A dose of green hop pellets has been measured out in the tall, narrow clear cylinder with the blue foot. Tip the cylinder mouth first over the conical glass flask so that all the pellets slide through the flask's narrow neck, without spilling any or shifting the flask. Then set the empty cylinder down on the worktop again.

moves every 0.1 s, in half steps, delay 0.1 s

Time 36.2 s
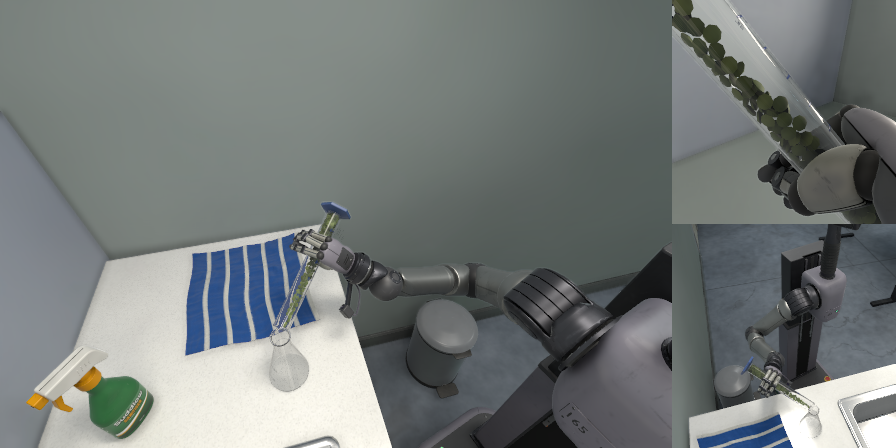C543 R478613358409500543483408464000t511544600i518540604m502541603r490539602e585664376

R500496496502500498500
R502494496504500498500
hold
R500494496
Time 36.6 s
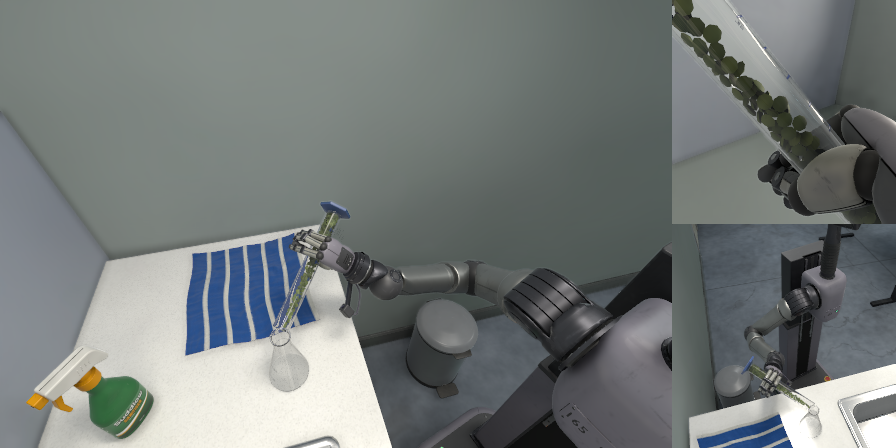C543 R478613358409500542482409462000t511544600i518540604m502541603r490539602e585663378

R500494494502500498500
R498494494504500498500
hold
R500496496
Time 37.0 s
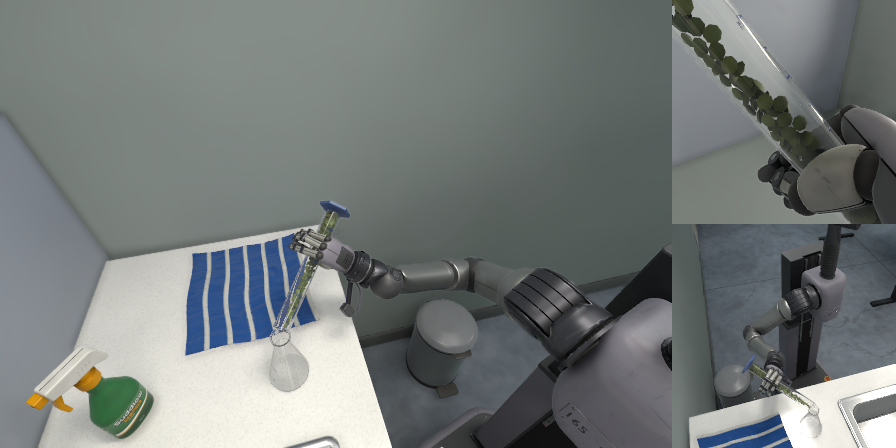C543 R478612357409500542481410460000t511544600i518540604m502541603r490539602e584661379

R500496496502500498500
R500494496504500498500
R500494496
R500494496
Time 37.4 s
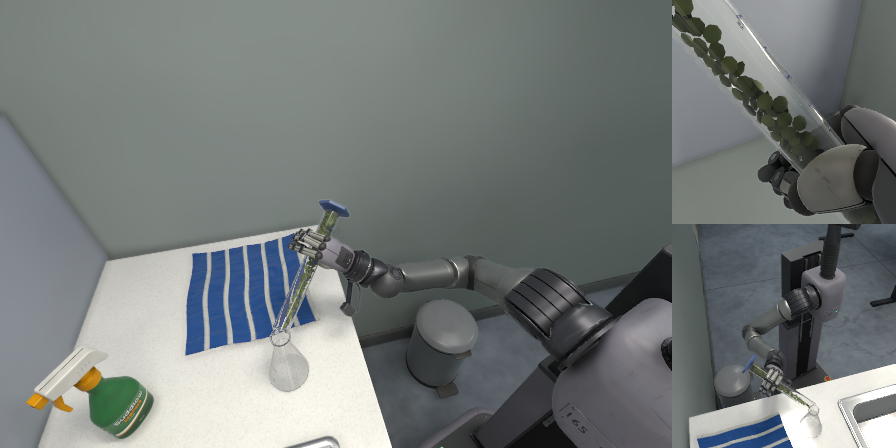C543 R477612357409500542481411459000t511544600i518540604m502541603r490539602e584660380

R500494496502500498500
R500496496504500498500
R500496494
R500496494504500498500
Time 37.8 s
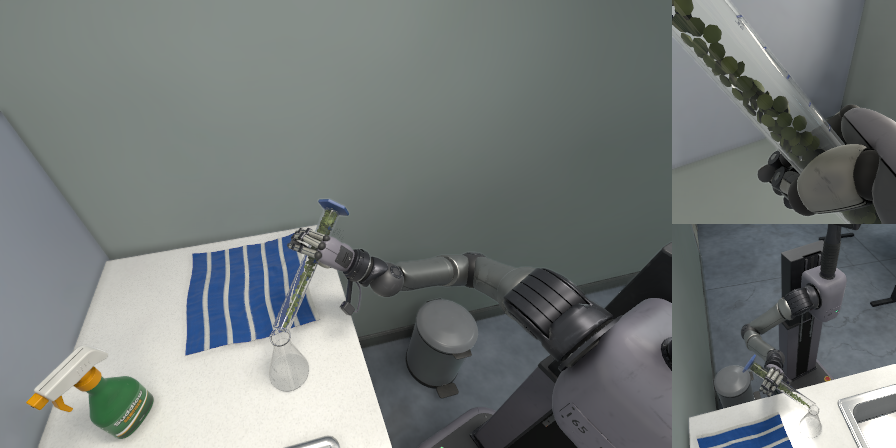C543 R477611357409500542480412458000t511544600i518540604m502541603r490539602e584659380

R500494494
R500494496502500498500
R500494496502500498500
R500496496504500498500
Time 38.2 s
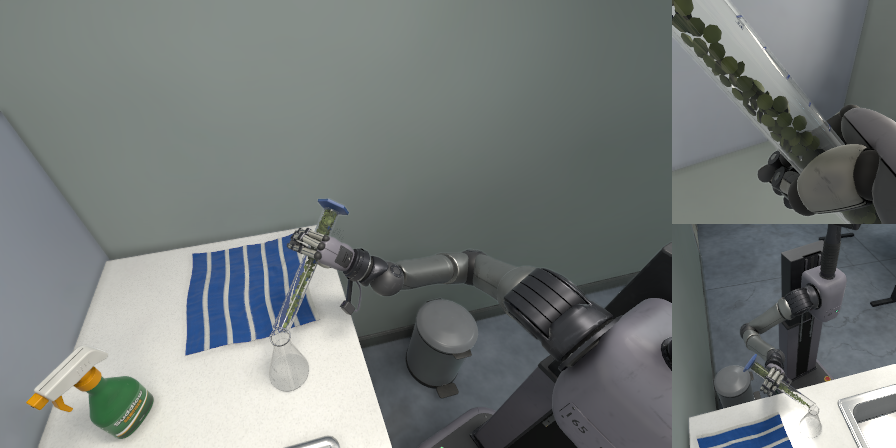C543 R477610356409500542479413456000t511544600i518540604m502541603r490539602e583658382

R500496496
R500496496
R500494496502500498500
R500494496504500498500
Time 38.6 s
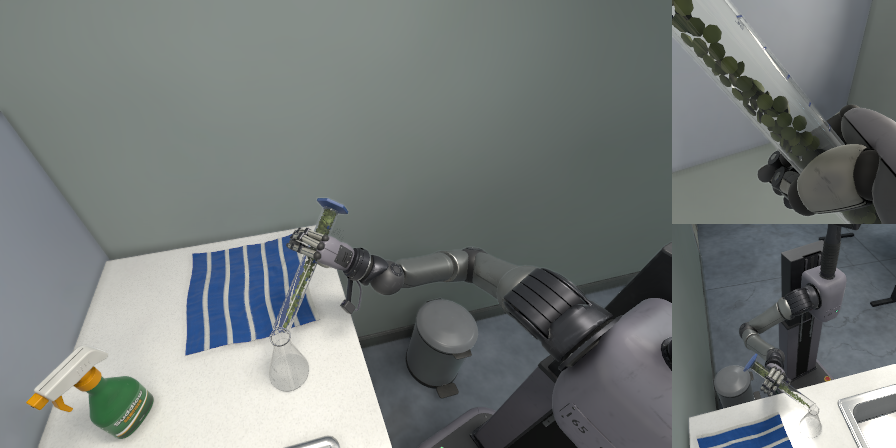C543 R477610356409500542479413455000t511544600i518540604m502541603r490539602e583657382

R500494494
hold
R500496494502500498500
R500496496504500498500
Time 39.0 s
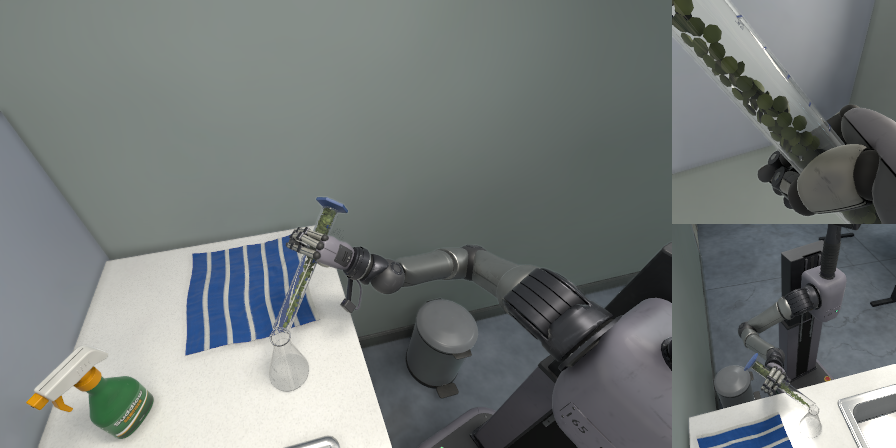C543 R477609356409500542478414453000t511544600i518540604m502541603r490539602e583655383

R500494496
R500494496504500500500
R498494494
R498496494504500498500
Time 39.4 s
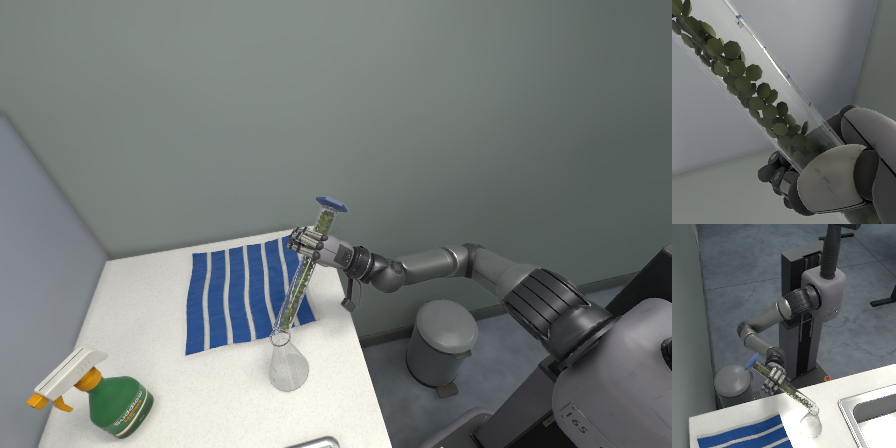C543 R477609355409500542477415452000t511544600i518540604m502541603r489539602e583654384

R500496494
R500496496
R500496496502500498500
R500494496504500498500
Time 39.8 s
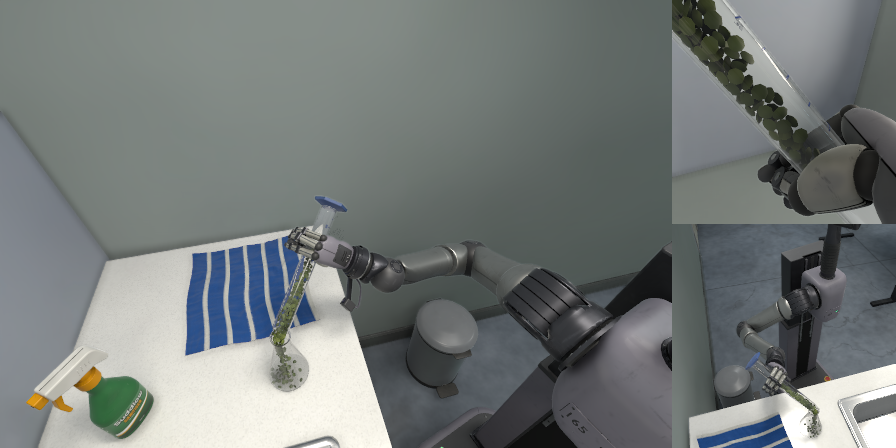C543 R476608355409500542477416450000t511544600i518540604m502541603r490539602e582653385

R500494494
hold
R500496494502500498500
R500496496504500498500
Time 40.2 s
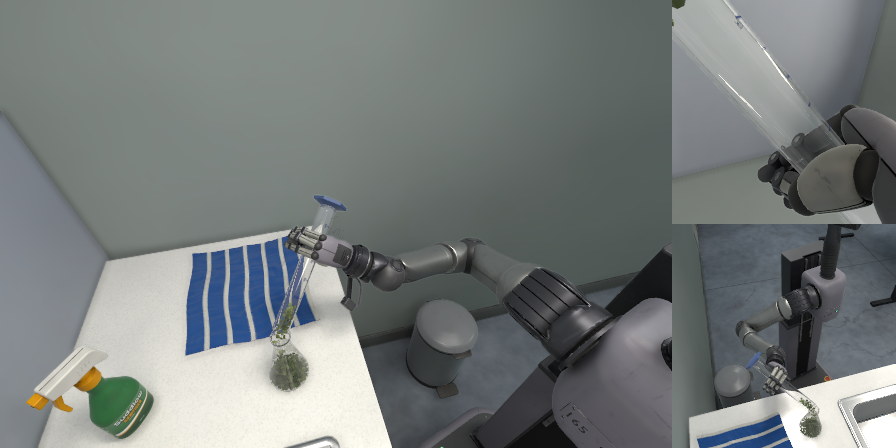C543 R476608354409500542476417449000t511544600i518540604m502541603r490539602e582652385

R500496496
R500496496
hold
hold
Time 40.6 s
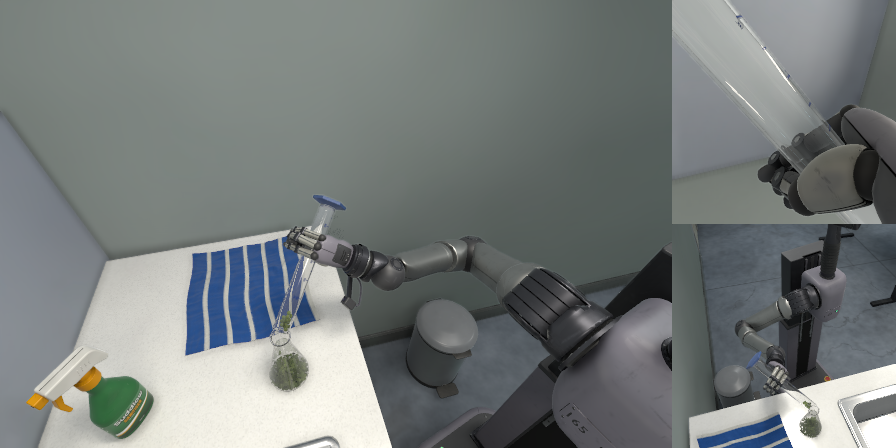C543 R476607354409500542475418448000t511544600i518540604m502541603r490539602e582651386

hold
hold
hold
hold
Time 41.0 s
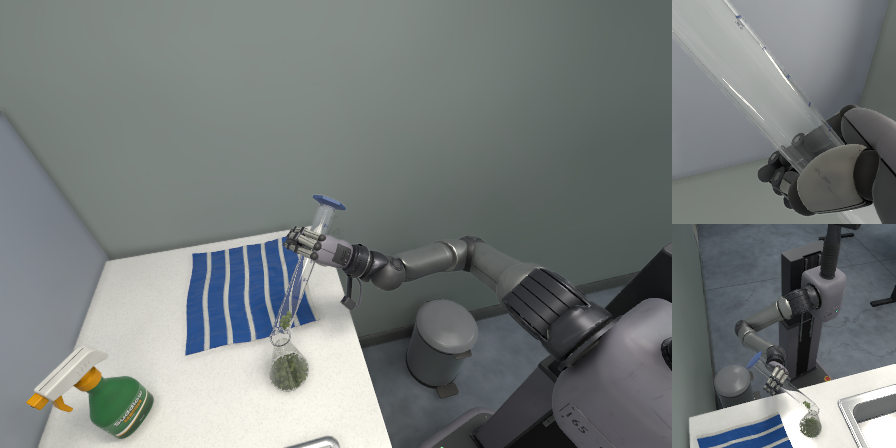C543 R476607354409500542475418448000t511544600i518540604m502541603r490539602e582651386

hold
hold
hold
hold
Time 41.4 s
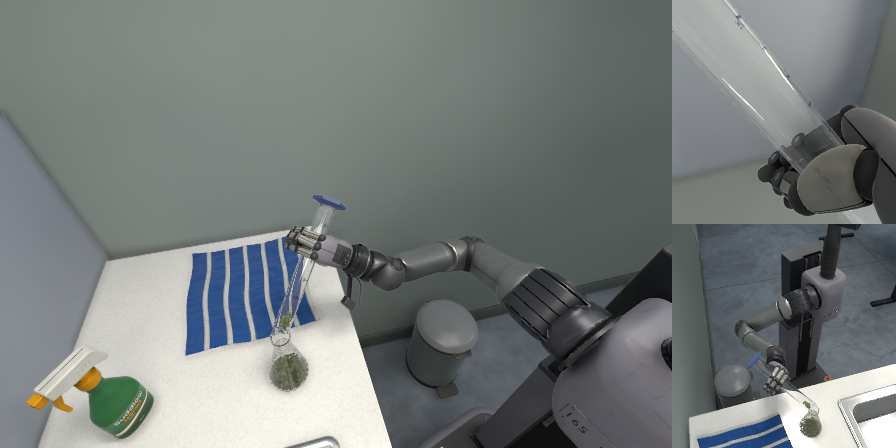C543 R476607354409500542475418448000t511544600i518540604m502541603r489539602e582651386

hold
R500496494502500498500
R498494492506500498500
R498492490508500496500
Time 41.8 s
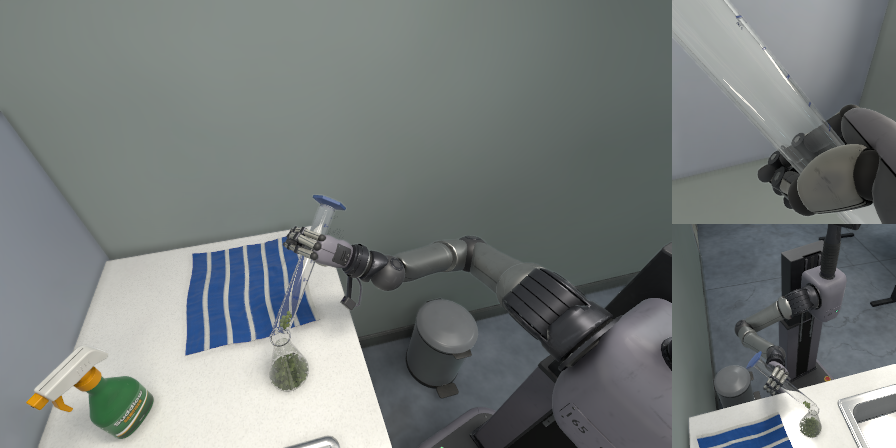C543 R476607354409500542475419447000t511544600i518540604m502541603r490539602e581650386

R498490492508500496500
R498490492508500496500
R498490490
R498492490506500498500
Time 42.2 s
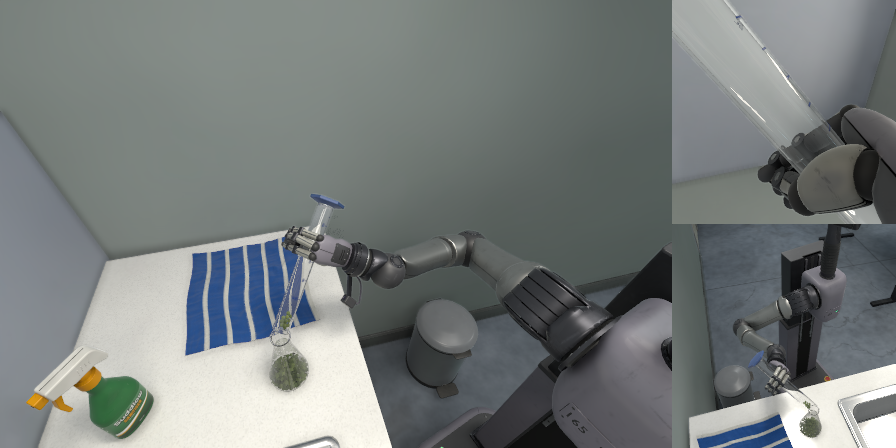C543 R475606353409500542473422443000t511544600i518540604m502541603r490539602e580647388

R498492490508500496500
R498492490508500496500
R498490490508500496500
R498492490508500496500
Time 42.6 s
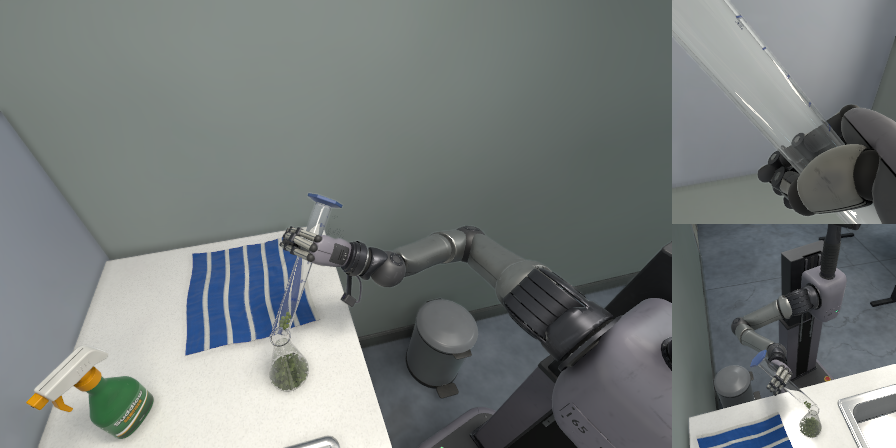C543 R475605352409500542472425440000t511544600i518540604m502541603r490539602e579644389

R498492490508500496500
R498492490508500498500
R498492490506500498500
R496492490506500496500
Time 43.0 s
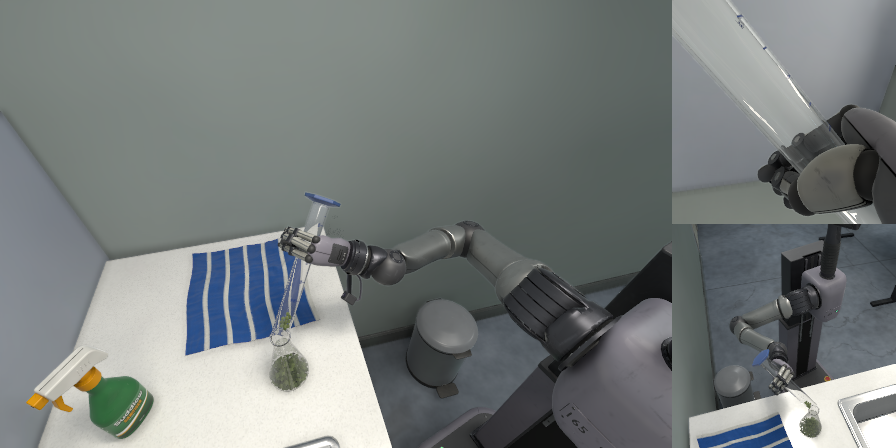C543 R474603350409500542470428437000t511544600i518540604m502541603r490539602e578641390

R496492490508500496500
R498492490508500496500
R498492490508500498500
R498492490508500496500
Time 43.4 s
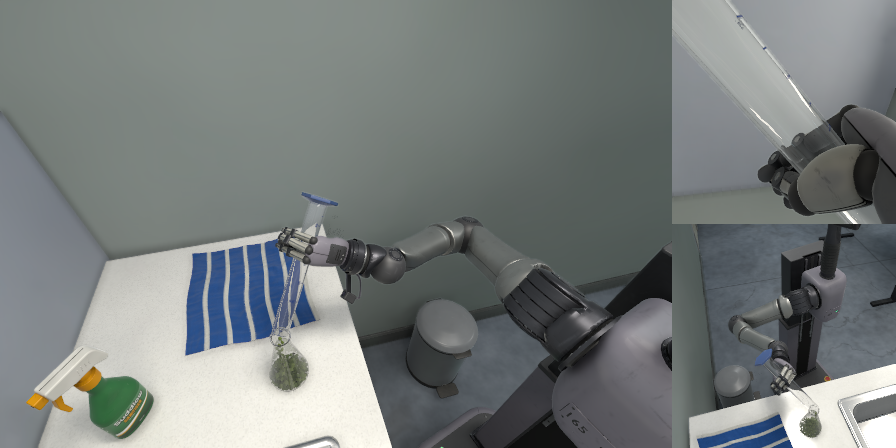C543 R474602349409500543469432434000t511544600i518540604m502541603r490539602e577638391

R498492490508500496500
R498492490506500496500
R498492488506500498500
R496494488508500498500
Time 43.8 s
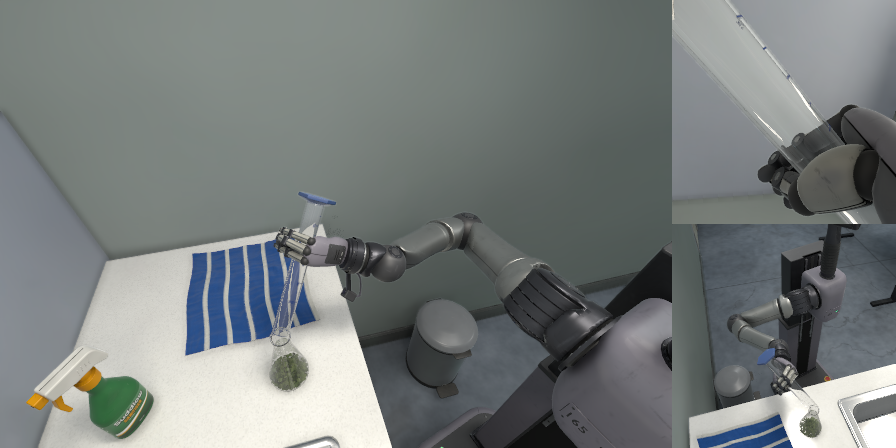C543 R473601348410500543467435431000t511544600i518540604m502541603r490539602e575636392

R496494490508500496500
R498494490508500496500e492498498
R498494490506500496500e492502498
hold
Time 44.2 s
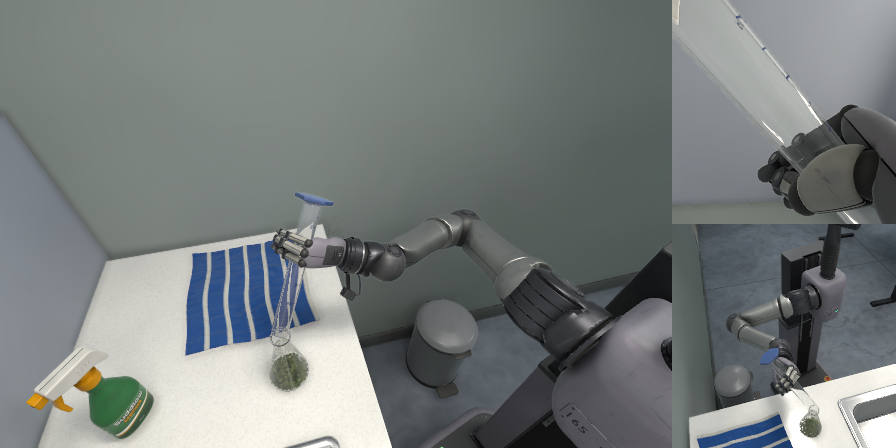C543 R472600346410500543466439428000t511544600i518540604m502541603r490539602e574635392

R500496494
R500498496502500500500
hold
hold
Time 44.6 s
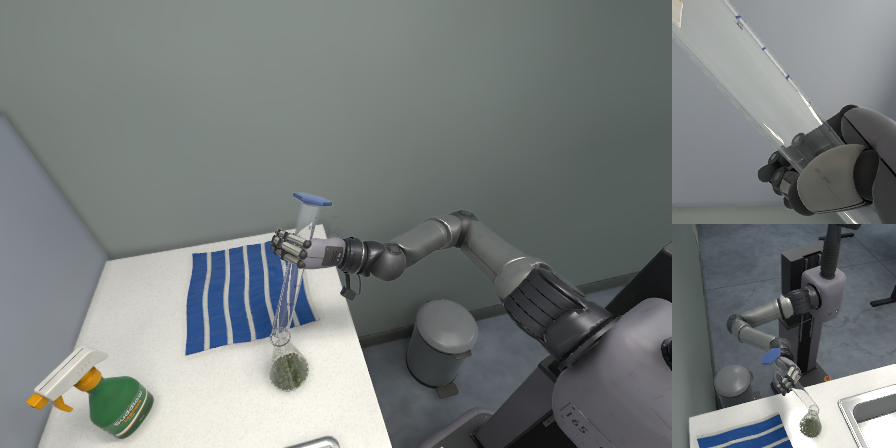C543 R472600346410500543466440427000t511544600i518540604m502541603r490539602e573635392

R502494504496500500500
R504492510492500502500
R505496516484500507500
R505504522476500511500
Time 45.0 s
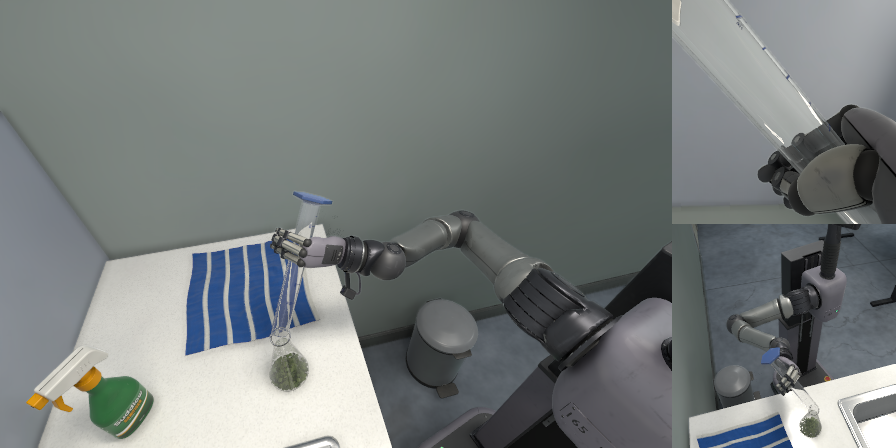C543 R472599347410501543466438429000t511544600i518540604m502541603r490539602e574636391

R505510526466500513500
R505516528461500516500
R505520528459500518500
R503524528459500518500
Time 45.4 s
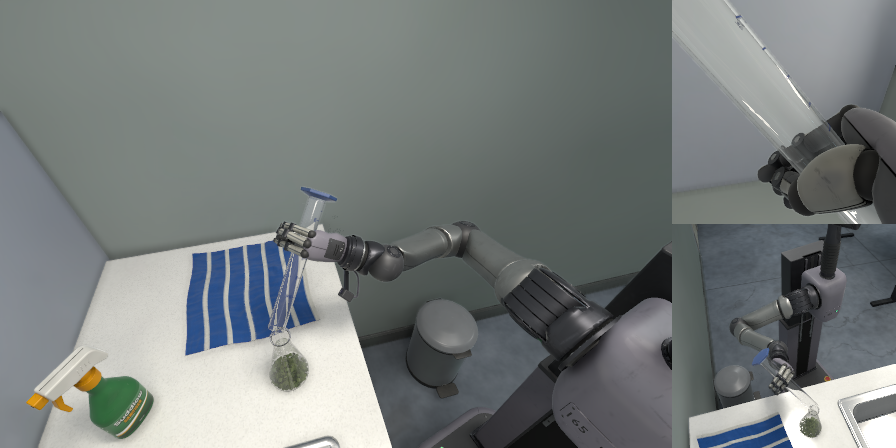C543 R473601352409502542472423443000t511544600i518540604m502541603r490539602e576646388

R503524526459500518500
R503526526459498518500
R503526524459500518500
R503526526459500518500
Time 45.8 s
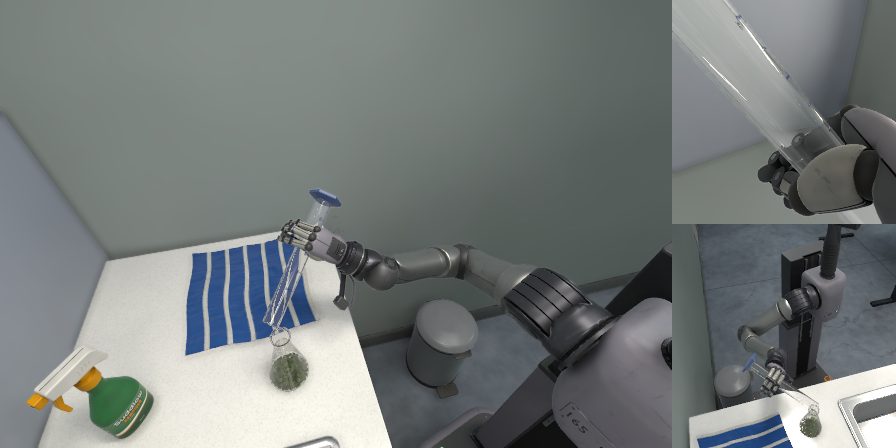C543 R474606357409502542482408465000t511544600i518540604m502541603r490539602e578660379

R503526524459500518500
R503526526459500518500
R503526524459500518500
R503524524459500518500e493556420
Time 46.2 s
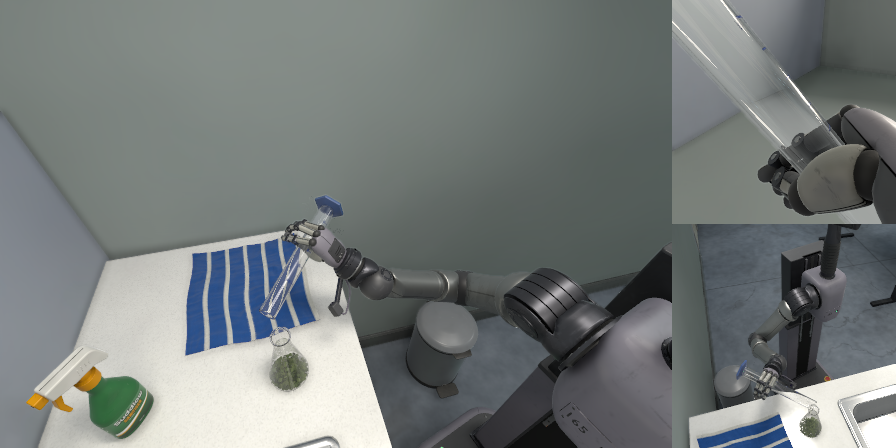C543 R474611362409503541492401489000t511544600i518540604m502541603r490539602e577671367

R503526524459500518500e493550420
R503526526459500518500e491542424
R503526526459500518500e491532432
R503526526457500518500e492526438
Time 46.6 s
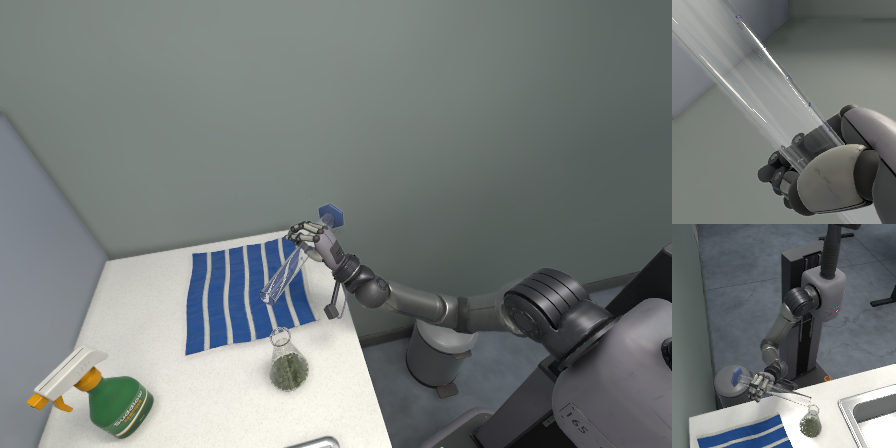C543 R474616367408503540503401515000t511544600i518540604m502541603r489539602e576679354

R503526526457500520500e490520442
R503526526459500518500
R503526526459500518500
R503526526459500518500
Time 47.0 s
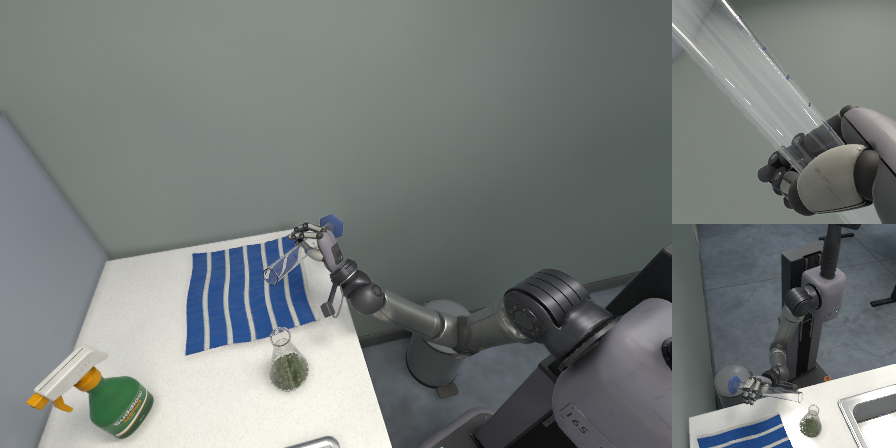C543 R475620371408503539514409540000t511544600i518540604m502541603r489539602e575682344

R503526526459500518500
R503524526459500518500
R505524526459500518500
R505526526459500518500
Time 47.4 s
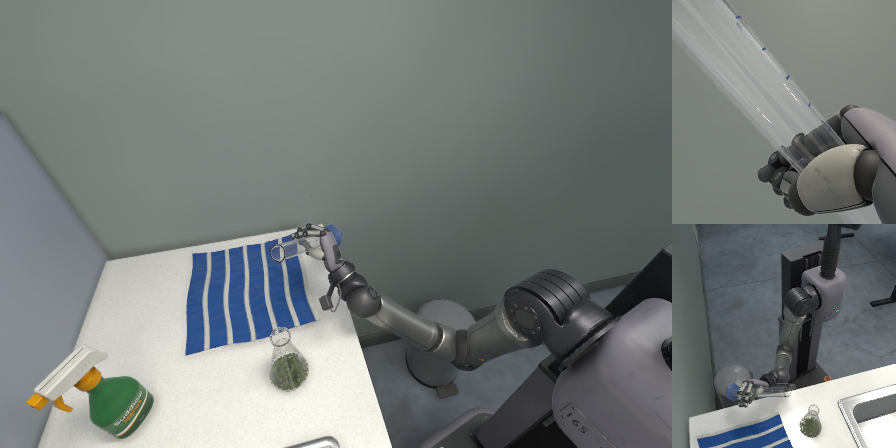C543 R475625376408503538523424561000t511544600i518540604m502541603r490539602e572684337

R505526526459500518500
R503526528457500518500
R503524528457500518500
R503526528459500518500
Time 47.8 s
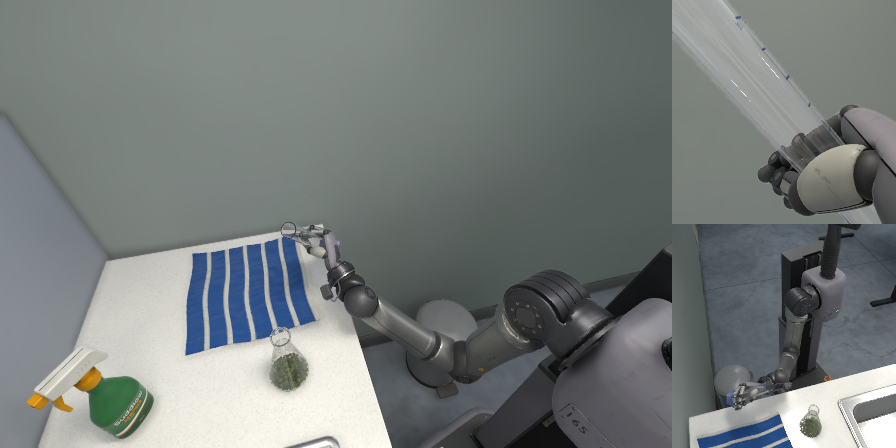C543 R476630382407502537530446578000t511544600i518540604m502541603r489539602e569684330

R505526526459500518500e485498479
R505528526459500518500e485498481
R505528526461500518500e485496483
R503526526463500515500e485496483
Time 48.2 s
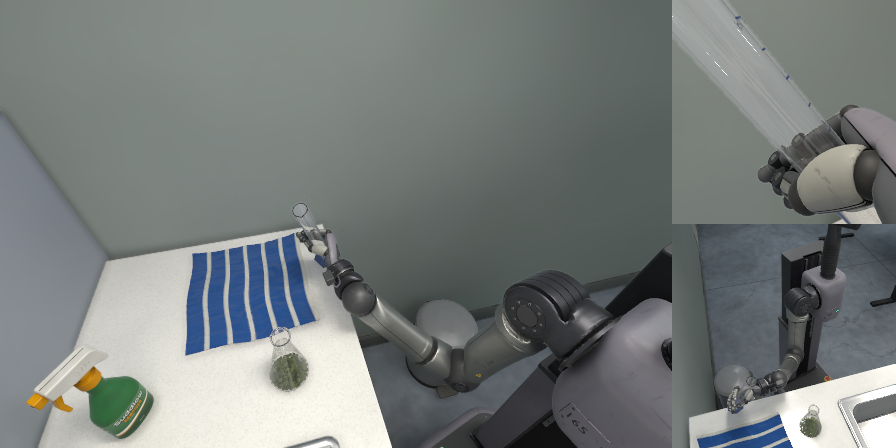C543 R476635387407501536534471589000t511544600i518540604m502541603r490539602e567684326

R503526522466500513500e487496486
R503526520470500511500
R503526516476500509500
R502526512482500509500
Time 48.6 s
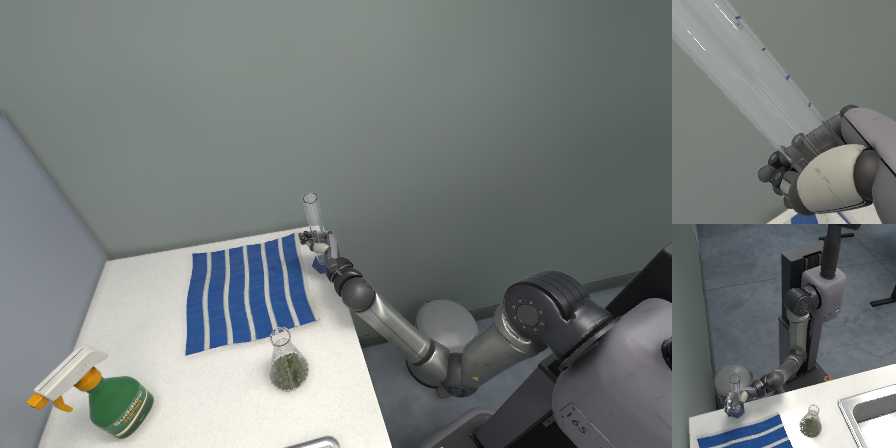C543 R476640391407501536536492593000t511544600i518540604m502541603r489539602e565683324

R502522506488500504500
R502516502494500502500
R502508500t506522486r500499500
hold
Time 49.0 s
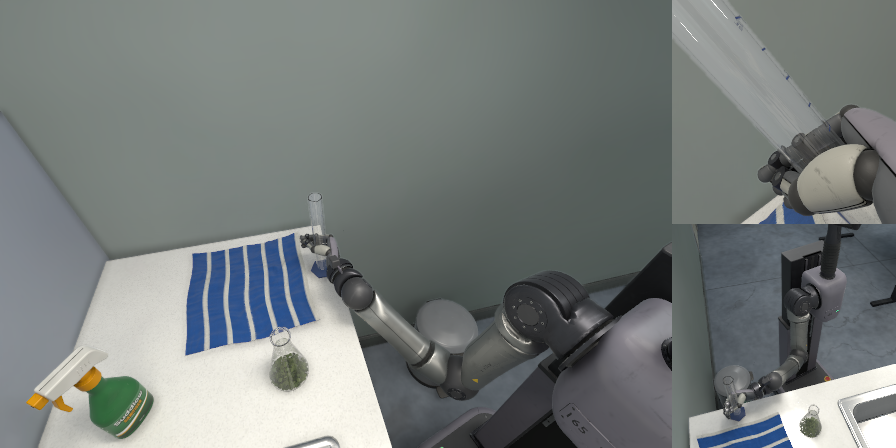C543 R476644392407500536536500593000t511544600i518540604m502541603r489539602e565683323

hold
Rr501495497
hold
R500500498t505516490i498486492m502494497r501497499
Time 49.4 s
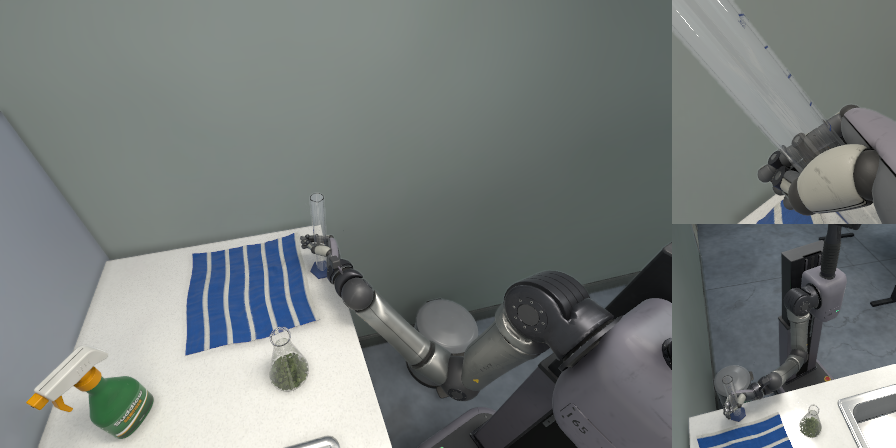C543 R477644392407500536536500593000t511545599i518540604m502541603r490536601e565683323

Rt502506497i499495498m501498499r500502501
Rt500499500i500501500m500501500r499504502
Rt500498500i500502500m499502500r499505501
Rt500497500i500502499m499503499r499504501
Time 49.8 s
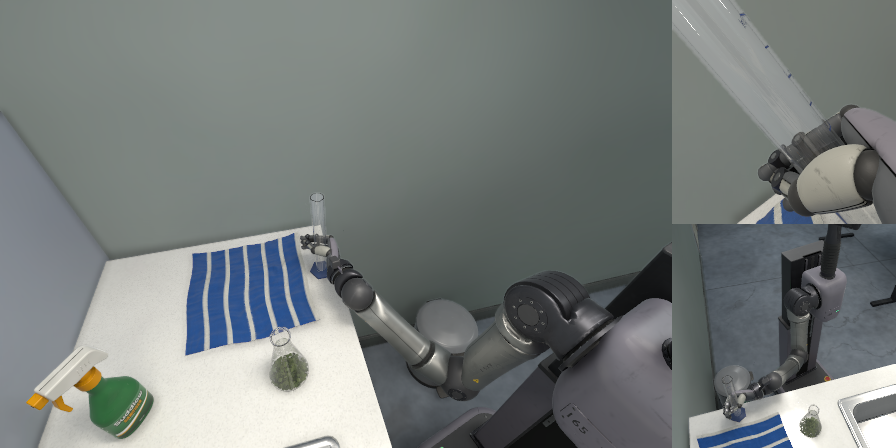C543 R477645392407500536536500593000t511543600i518543605m502542604r490537602e565683323

R502500498500500502500t500496501i500502500m499505500r500505500
Rt500481504i501515500m499512501r500515501
R502498500t502471505i500518500m500514502r500517501
Rt502476504i499516500m502513502r500512500
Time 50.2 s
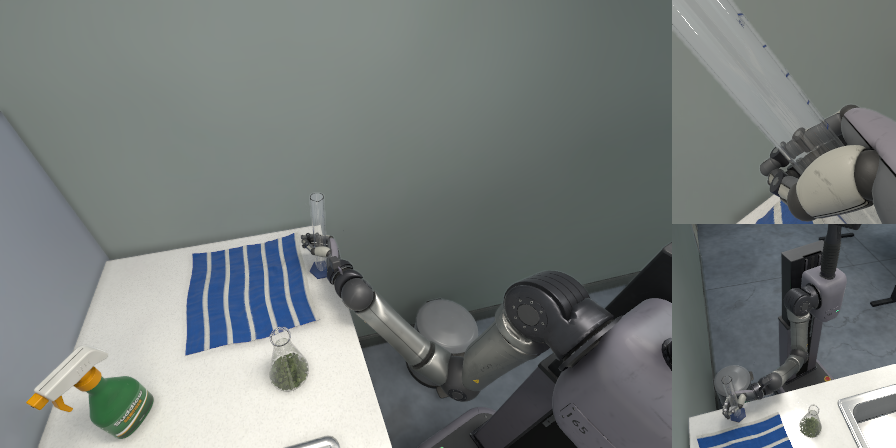C543 R477645392407500536536500593005t511533602i519551605m501550604r489548602e566683323

Rt501490501i499506500r500509500
R500498498r500506500
Rt500502500m501501500
Rt500497501i500503501m501504500r501506500
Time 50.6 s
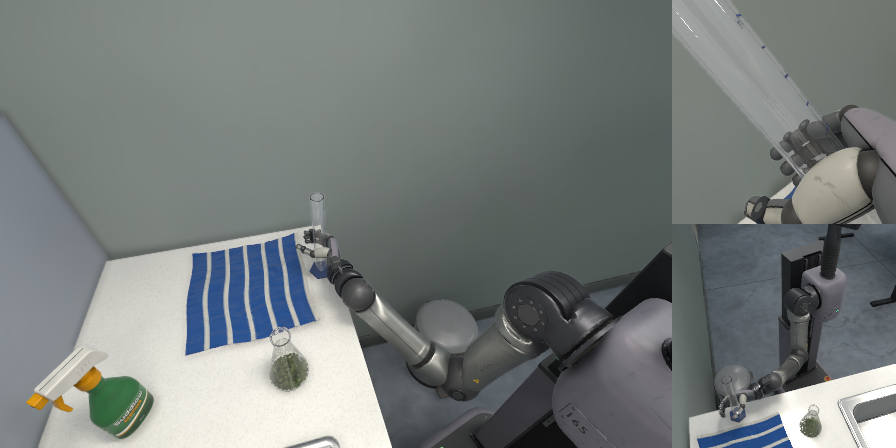C543 R477645392407500536536500593031t512517604i518561605m503560605r489560603e566683323

R506498496t500488501i500512501m501513500r501512500
R510498496t500480500i500519500m500519500r500518500
R520498491t501476498i500520499m500523500r500524499
R528496489i500514499m500518499r500518499
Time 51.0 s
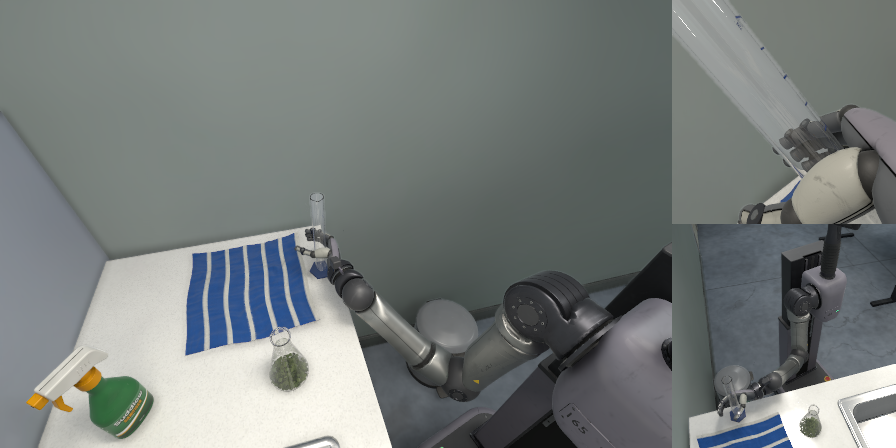C543 R477645392407500536536500593060t512503605i518576606m503576606r489576603e567683322

R541494482
R551492478i500505499m500504500
R561486474m500501500
R569482471e555508486
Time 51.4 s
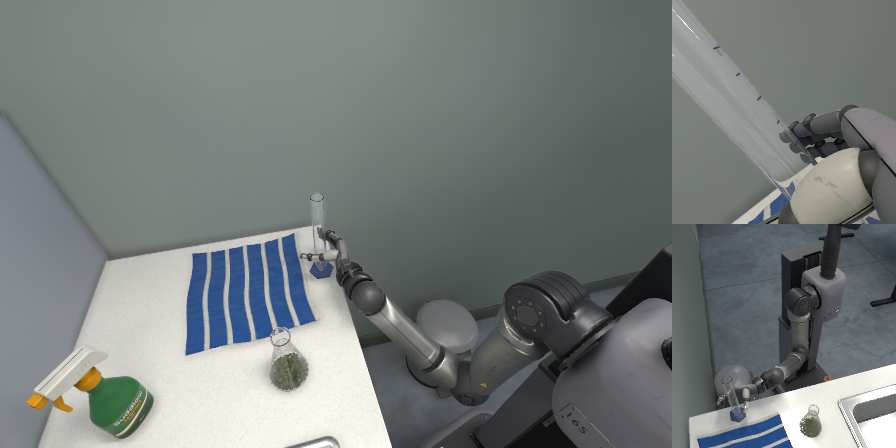C543 R485644389407500536536500593080t513490603i518589604m503590605r490590602e573685319

R571474471
R569466473
R559462476
R545466480
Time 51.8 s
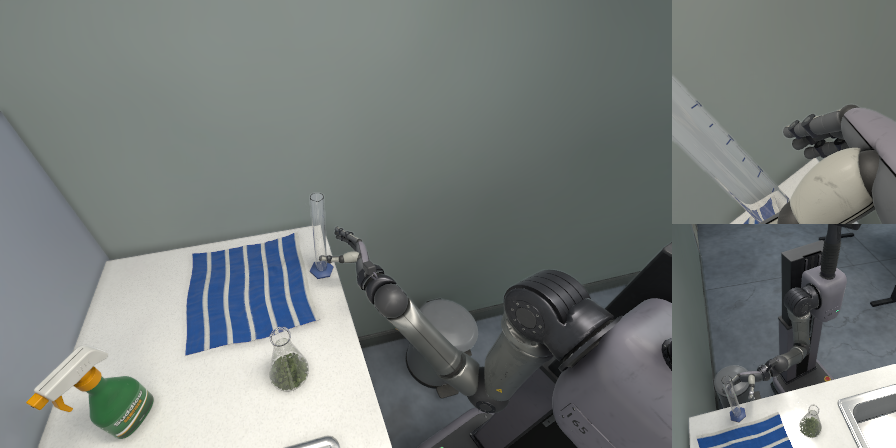C543 R497639385407500536536500593080t513490603i518590604m503590605r490590602e582686317

R530472487
R518480491
R510488494
hold
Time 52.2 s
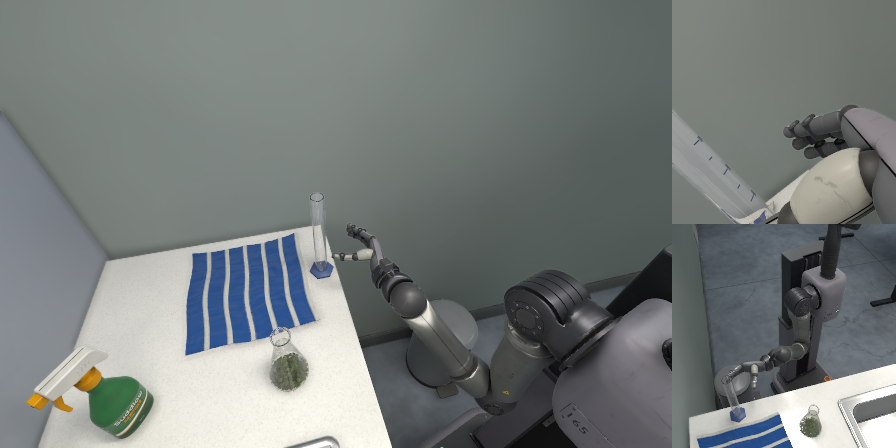C543 R502635382407500536536500593080t513490603i518590604m503590605r490590602e583686317

hold
hold
hold
hold
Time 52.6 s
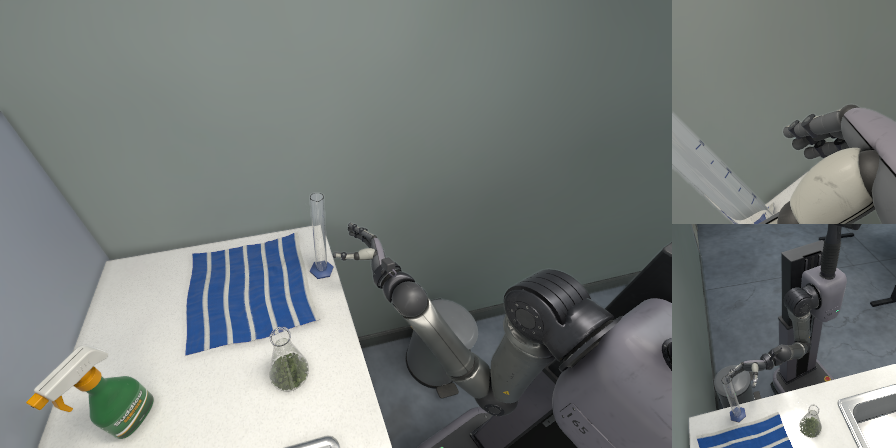C543 R502635382407500536536500593080t513490603i518590604m503590605r490590602e583686317

hold
hold
hold
hold
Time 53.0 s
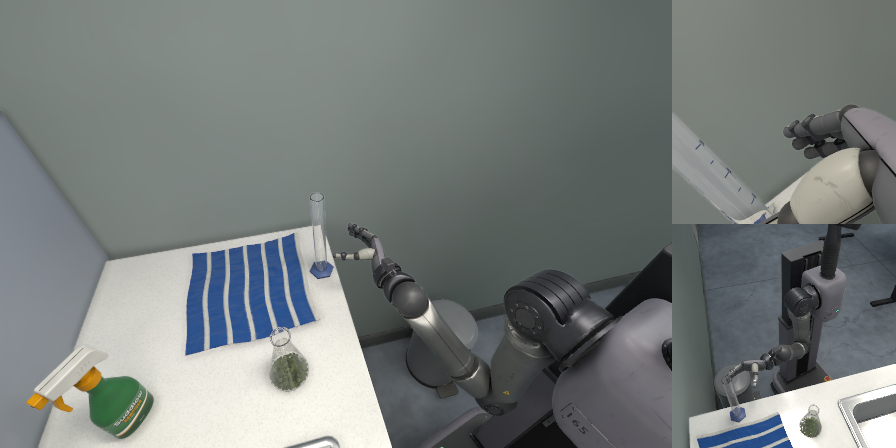C543 R502635382407500536536500593080t513490603i518590604m503590605r490590602e583686317

hold
hold
hold
hold
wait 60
done
